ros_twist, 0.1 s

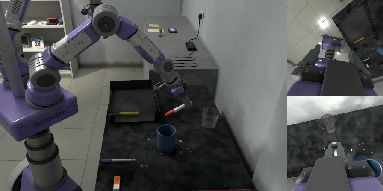R 486 -559 159, 40 -36 -84, -70 -71 -2, 16. L 429 -15 370, 0 0 -100, 0 -100 0, 94. Camera -371 -1090 805, 62 58 -52, 69 -73 0

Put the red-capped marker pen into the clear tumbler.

right_twist: {linear: {x: 0.174, y: -0.118, z: 0.117}, angular: {x: -0.39, y: -0.35, z: 0.07}}
right_gripper: {position: 0.000}
left_twist: {linear: {x: 0.000, y: 0.001, z: 0.000}, angular: {x: 0.00, y: 0.00, z: 0.00}}
left_gripper: {position: 0.094}
